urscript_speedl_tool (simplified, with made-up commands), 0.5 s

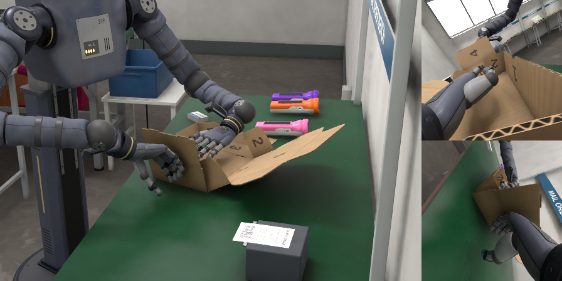R -120 675 1395, 52 84 -16, 48 -13 87, 50, tips 15 14 124, 21 80 126, 4 79 125, -12 80 122, -28 82 110. L -38 714 1594, -40 86 -32, 40 48 78, 49, tips 49 -85 64, 27 -143 97, 4 -154 102, -17 -145 97, -39 -125 83. Base. Camera 1478, 0 37 93, 100 1 0

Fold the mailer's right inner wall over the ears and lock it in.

right: speedl(in_tool([0.003, -0.001, 0.002, 0.00, 0.00, 0.00]), a=5)
right: rq_move(122)
right: set_thumb([0.000, 0.000, 0.000])
right: set_index([0.000, 0.000, 0.000])
right: set_middle([0.002, 0.002, 0.002])
right: set_ring([0.000, 0.000, 0.000])
right: set_little([0.000, 0.000, 0.000])
left: speedl(in_tool([0.000, 0.000, 0.000, 0.00, 0.00, 0.00]), a=5)
left: rq_move(127)
left: set_thumb([0.000, 0.000, 0.000])
left: set_index([0.000, 0.000, 0.000])
left: set_middle([0.000, 0.000, 0.000])
left: set_ring([0.000, 0.000, 0.000])
left: set_little([0.000, 0.000, 0.000])
set_base([0.000, 0.000, 0.000])
